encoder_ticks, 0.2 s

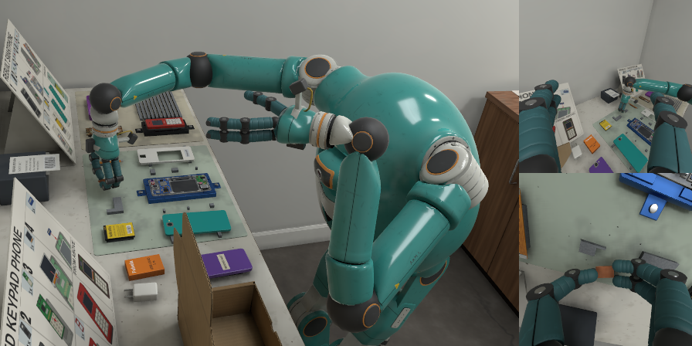R joints 81 64 -55 75 -100 89 107, 597 -347 23, 7 -2 -100, -18 98 -3, 18, tips 0 -19 130, 12 17 130, -12 16 131. L joints 71 29 9 136 -121 87 -71, 460 61 402, 63 -78 -7, -78 -63 1, 126, tips 0 75 145, 12 -74 147, -12 -74 147. Torso joints 436. Base. Camera 876 842 846, -44 -72 -54, -88 47 10
2974,2778,1425,2896,916,3058,3260,18,0,-19,130,12,17,130,-12,16,131,2854,2375,2153,3600,672,3035,1241,126,0,75,145,12,-74,147,-12,-74,147,436,0,0,2048

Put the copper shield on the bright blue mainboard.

2915,2861,1447,3105,861,2987,3422,3,0,-16,128,12,14,129,-12,14,129,2853,2375,2154,3600,672,3035,1241,126,0,75,145,12,-74,147,-12,-74,147,436,0,0,2048
